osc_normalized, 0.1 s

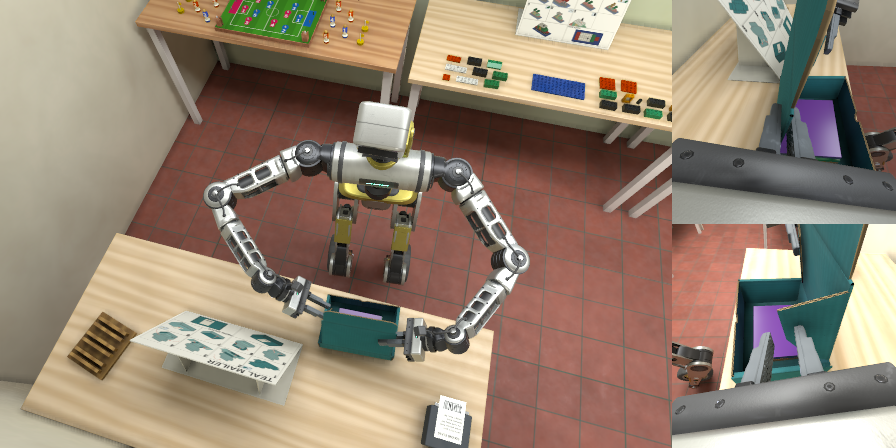R 471 -113 936, 18 86 -48, 96 -6 27, 26. L 532 71 950, 6 -91 -41, -96 5 -26, 8. Base. Camera 767 -1 2188, -42 -9 -90, -15 99 -2

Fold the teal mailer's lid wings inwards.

[-0.034, 0.002, -0.043, -0.003, -0.117, 0.004, 0.53, -0.042, 0.003, -0.020, -0.013, -0.118, -0.001, 1.00, 0.000, 0.000, 0.000]
